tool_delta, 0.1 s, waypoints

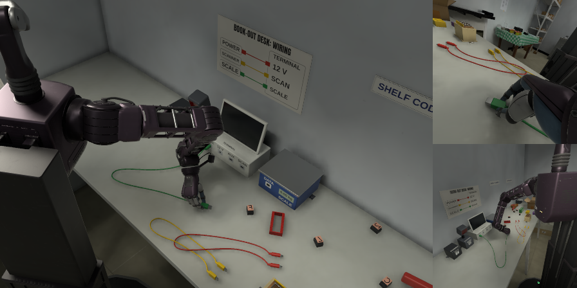R -34 1124 906, 41 91 -13, -31 1 -95, 4, tips 12 28 104, 14 52 105, 5 37 59, -8 34 52, -17 33 47. Base. Camera 1139, 1 68 74, 100 -1 0

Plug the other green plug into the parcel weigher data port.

R513498481500500500496t502515495i502485495m500500497r500500497l500500497 B500500500
